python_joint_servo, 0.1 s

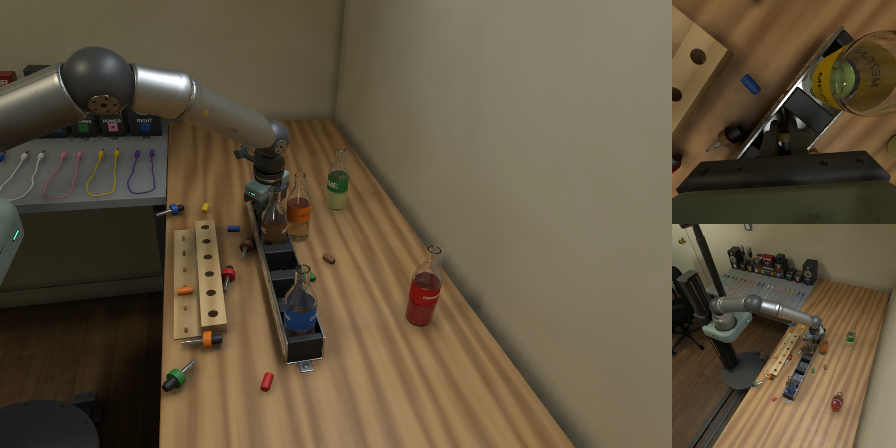R joints 12 60 37 73 -27 56 -109, 663 134 43, -4 16 -99, 72 69 8, 13. Torso joints 511. Base. Camera 516 -839 655, 27 80 -53, 96 -27 9
arm.servo_j([0.204, 1.049, 0.648, 1.279, -0.473, 0.983, -1.906])
arm.gripper.move(0.013)
torso.move(0.511)
base.move(0.000, 0.000, 0.000)

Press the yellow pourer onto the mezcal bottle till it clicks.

pass
